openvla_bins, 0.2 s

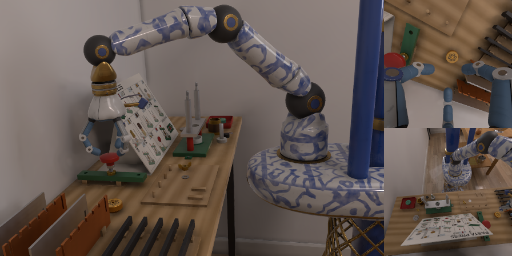R -203 59 945, 5 96 29, -25 29 -92, 55, tips 0 -35 137, 31 17 136, -31 18 137. Base. Camera 1273, -5 -96 -29

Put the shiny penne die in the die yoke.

126 161 124 128 124 127 98 128 128 128 128 128 128 128 128 128 128 128 128
